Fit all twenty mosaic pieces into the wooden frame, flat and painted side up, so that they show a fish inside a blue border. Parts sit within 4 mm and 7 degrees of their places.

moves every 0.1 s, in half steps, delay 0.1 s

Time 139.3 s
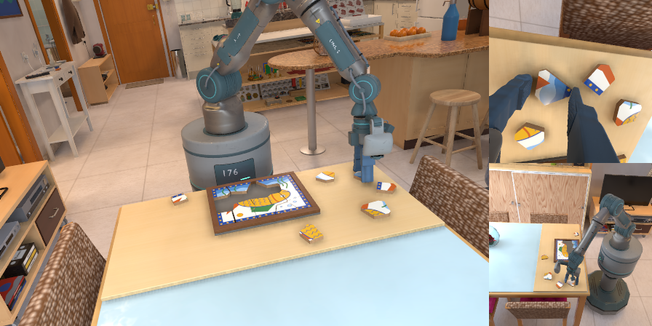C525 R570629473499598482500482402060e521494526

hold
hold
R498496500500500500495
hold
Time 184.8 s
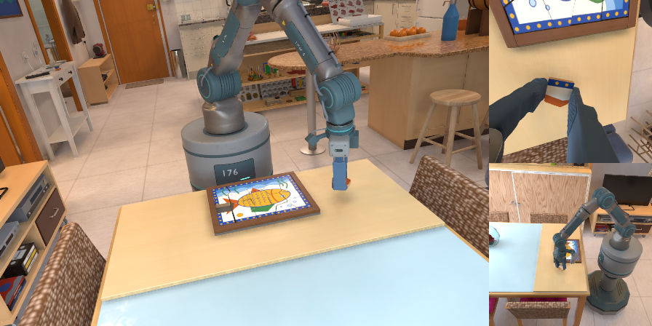C525 R546620465505598517525482595040e504492513

R365496491497480503500
R364496490496480503500
R363498489494480503500
R364500490496480502500
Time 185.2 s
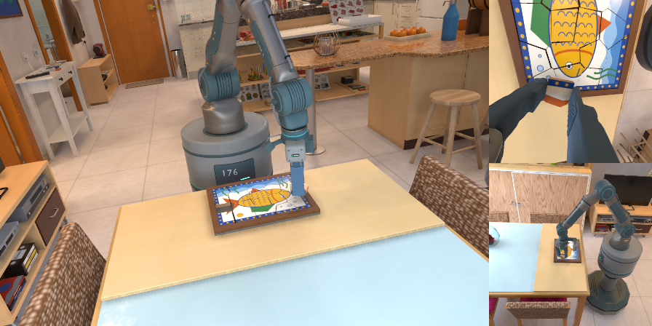C525 R517620462503599515510485598040e490486514

R365500489496478502500
R368502490496480504500
R374506490494482504500
R392508490496484502500
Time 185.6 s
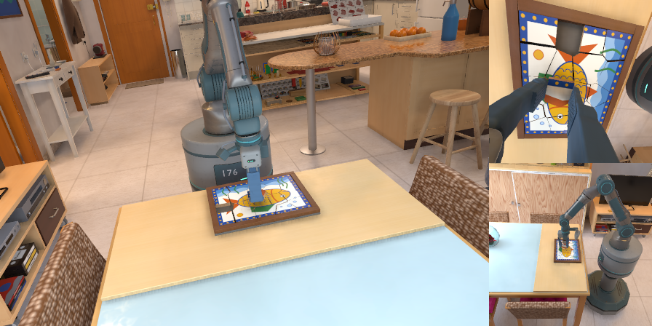C525 R488620460501599513495488599040e477483514

R416510493498486502500
R448508494498492504500
R476504499497496504500
R494500499
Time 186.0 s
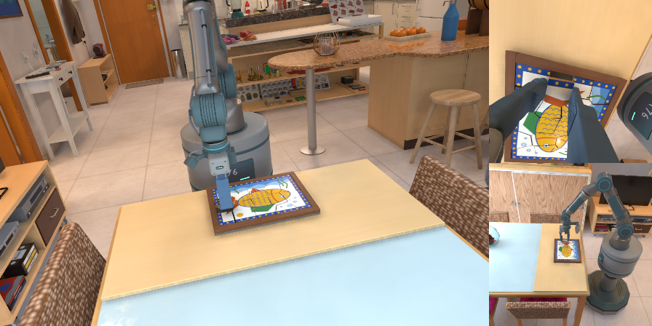C525 R469623459499599510485490598040e468484512

hold
R500498500
hold
hold
hold
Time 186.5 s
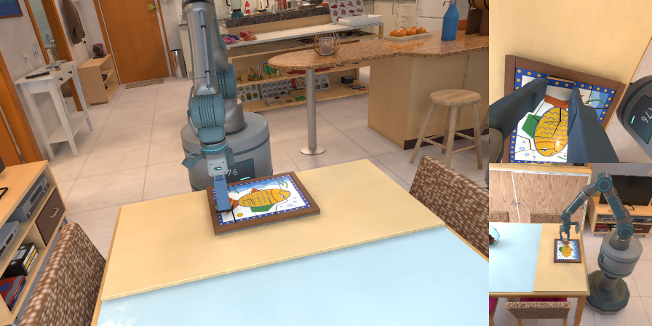C525 R468623458498600510484490598040e468484512

R502498502
R504498503
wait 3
R500500502
R500504500500500498500
